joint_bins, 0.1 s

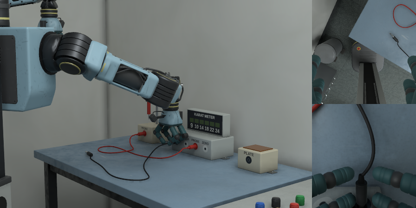R joints 53 46 -55 73 64 -88 -41, 545 -344 22, 1 0 -100, 50 86 1, 19, tips 19 -18 109, 19 17 109, -19 17 109, -19 -18 109. L joints 122 27 -92 98 -60 99 -17, 405 58 348, 0 0 -100, 1 -100 0, 112, tips 19 66 131, 19 -66 131, -19 -66 131, -19 66 131. Torso joints 745. Base. Camera -1165 -965 435, 92 36 -14, 37 -93 0

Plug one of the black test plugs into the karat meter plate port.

126 130 128 133 128 128 130 51 128 128 128 128 128 128 128 128 128 128 128 128 128 128 128 128 128 128 128 255 128 128 128 128 128 128 128 128 128 128 128 128 128 128 128 128
